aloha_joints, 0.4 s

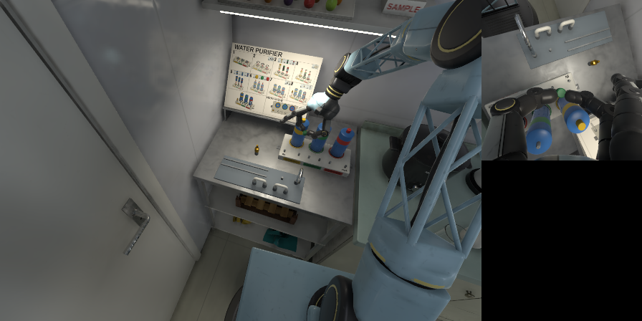R joints 8 38 16 96 11 60 -66, 693 125 1005, -23 31 -92, 46 87 18, 11, tips 0 -19 158, 30 98 175, 0 15 160, -30 99 175. Torso joints 532. Base. Camera 11 222 1674, 57 15 -81, 25 -97 0
[0.139, 0.659, 0.272, 1.684, 0.199, 1.039, -1.146, 0.07, 0.000, -0.019, 0.158, 0.030, 0.098, 0.175, 0.000, 0.015, 0.160, -0.030, 0.099, 0.175, 0.532, 0.000, 0.000, 0.000]

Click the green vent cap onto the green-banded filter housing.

[0.214, 0.644, 0.208, 1.693, 0.409, 0.926, -0.967, 0.00, 0.000, -0.014, 0.155, 0.030, 0.098, 0.175, 0.000, 0.008, 0.156, -0.030, 0.099, 0.175, 0.531, 0.000, 0.000, 0.000]
